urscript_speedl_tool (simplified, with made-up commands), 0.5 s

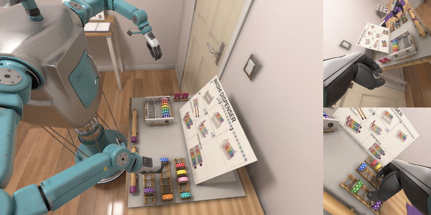R -18 670 204, 0 100 -5, 100 0 9, 31, tips 15 15 124, 15 79 125, 6 44 74. L -19 545 837, 17 99 2, -64 10 76, 16, tips 16 -31 124, 24 -62 125, 6 -62 125. Base. Camera 760, 3 78 63, 100 -4 0

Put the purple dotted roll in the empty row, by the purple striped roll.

right: speedl(in_tool([-0.100, -0.026, 0.056, 0.00, -0.04, 0.00]), a=5)
right: rq_move(171)
right: set_thumb([0.000, 0.000, 0.000])
right: set_index([0.000, 0.000, 0.000])
right: set_middle([0.000, 0.000, 0.000])
left: speedl(in_tool([0.000, 0.000, 0.000, 0.00, 0.00, 0.00]), a=5)
left: rq_move(212)
left: set_thumb([0.000, 0.000, 0.000])
left: set_index([0.000, 0.000, 0.000])
left: set_middle([0.000, 0.000, 0.000])
set_base([0.000, 0.000, 0.000])
